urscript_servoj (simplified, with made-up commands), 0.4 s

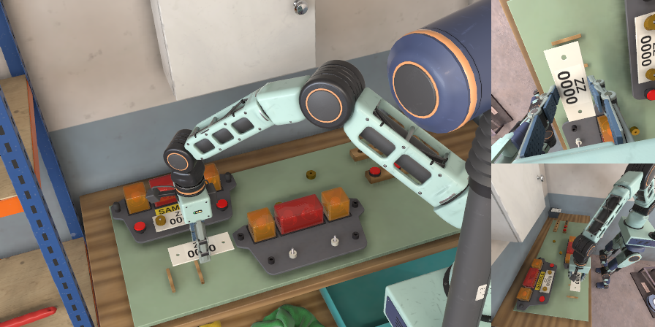R joints -43 51 9 77 -10 52 144, 437 447 118, 2 0 -100, 100 0 2, 54. Torso joints 427. Base. Camera -565 561 1187, 74 -18 -64, -30 -95 -8
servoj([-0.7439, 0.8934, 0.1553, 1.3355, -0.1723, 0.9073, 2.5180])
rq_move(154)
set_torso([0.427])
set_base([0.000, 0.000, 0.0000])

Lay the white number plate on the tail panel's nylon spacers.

servoj([-0.6009, 0.6970, 0.1778, 1.6856, -0.1818, 0.7642, 2.4395])
rq_move(165)
set_base([0.000, 0.000, 0.0001])
